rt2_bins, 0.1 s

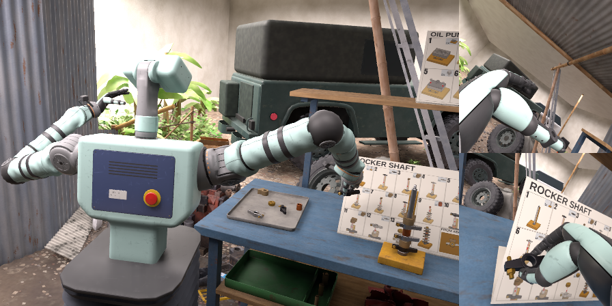R 340 -631 176, 43 12 -90, 69 -68 24, 12, tips 13 21 104, 13 53 105, 6 38 53. L 482 253 430, 22 -97 15, -89 -26 -37, 81, tips 13 10 103, 18 -89 104, 3 -89 105. Base. Camera -983 -384 633, 96 13 -26, 15 -99 5

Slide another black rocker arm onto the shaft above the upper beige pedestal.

0 123 122 133 125 130 148 255 128 128 128 128 128 128 128 128 128 128 128 128 128 128 128 0 128 128 128 128 128 128 128 128 128 128 128 128
